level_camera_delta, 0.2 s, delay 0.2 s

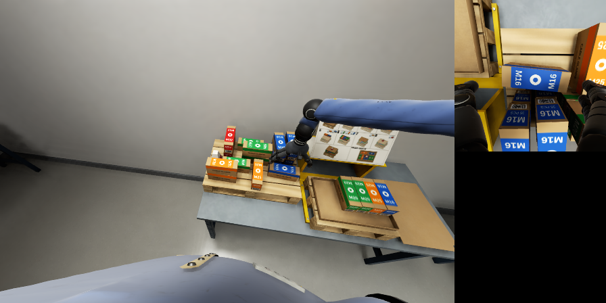R 358 753 544, 2 100 0, -98 2 20, 152, tips 0 -107 166, 15 106 168, -15 106 168. Base. Camera 993, 0 77 64, 100 0 0

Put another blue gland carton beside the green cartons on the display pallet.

R487499506501500502500t500500500i500500500m500500500 B500500500
